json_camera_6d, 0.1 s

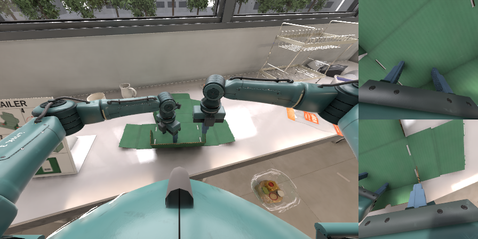R 108 46 514, 1 69 73, 100 1 -2, 0. L -48 82 591, 0 70 72, 71 51 -49, 70. Base. Head 0 46. Camera 1325, 0 -70 -72
{"right": {"position": [0.108, 0.046, 0.514], "rotation": [0.018, -0.728, 0.686, 1.000, 0.009, -0.016], "gripper": 0.000}, "left": {"position": [-0.048, 0.082, 0.591], "rotation": [0.706, -0.509, 0.493, 0.709, 0.505, -0.493], "gripper": 0.070}, "base": [0.000, 0.000, 0.000], "head": [0.001, 0.800]}

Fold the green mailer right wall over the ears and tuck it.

{"right": {"position": [0.110, 0.001, 0.542], "rotation": [0.018, -0.762, 0.647, 1.000, 0.010, -0.015], "gripper": 0.000}, "left": {"position": [-0.049, 0.090, 0.598], "rotation": [0.709, -0.500, 0.498, 0.706, 0.504, -0.498], "gripper": 0.070}, "base": [0.000, 0.000, 0.000], "head": [0.001, 0.800]}
